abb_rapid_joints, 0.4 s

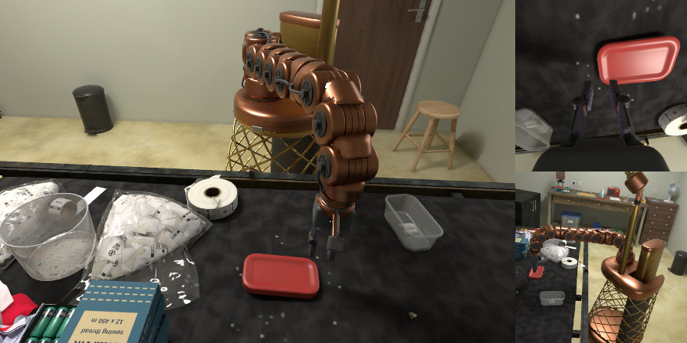R joints -39 29 -13 -1 -1 33 24, 445 606 93, 3 -5 -100, 65 -76 6, 27. Torso joints 578. Camera 851 846 608, -55 -61 -57, -75 67 1
MoveAbsJ [-39.4,28.9,-12.8,-1.2,-1.5,33.1,24.2], vmax, fine, tool0;
g_MoveTo 27.3;
Set_torso [578.1];

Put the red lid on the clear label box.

MoveAbsJ [-41.0,29.3,-11.1,-1.4,-2.7,32.9,17.8], vmax, fine, tool0;
Set_torso [579.0];
